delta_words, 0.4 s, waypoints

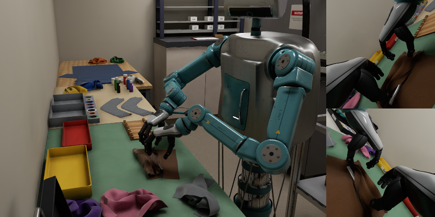R -50 525 1186, -20 96 -17, -73 -27 -63, 44, tips 15 17 124, 21 76 126, 4 75 125. L -21 524 1085, -25 97 4, 95 26 -15, 44, tips 15 -16 125, 21 -75 126, 4 -75 125. Base. Camera 589, 0 31 95, 100 0 0

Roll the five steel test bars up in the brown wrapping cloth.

R right 3 down 1 away 1 tipaway 1 cw 1 tipright 1 close 8t500507500i500496499m500498500 L down 1 away 1 tipaway 0 close 8t500494499i500504499m500503500 B500500500
